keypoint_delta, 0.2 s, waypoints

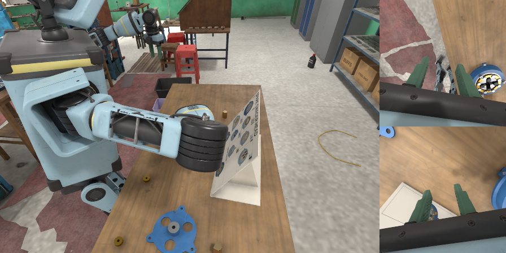R -30 638 590, 0 100 1, -59 0 81, 42. L -222 427 1224, 0 100 -1, 79 0 -61, 50. Base. Camera 745, -4 62 79, 100 6 0

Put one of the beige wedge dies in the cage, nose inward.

R515501442490499492511499504 L500500500 B500500500
